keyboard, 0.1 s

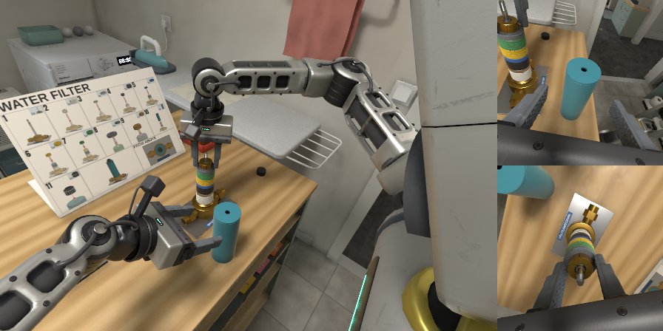R -54 402 499, 0 100 0, -100 0 -2, 39. L -41 422 321, 64 50 59, 68 -1 -73, 84. Base. Camera 584, 8 63 78, 99 -13 0

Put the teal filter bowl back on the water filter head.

R> q12 L> w1
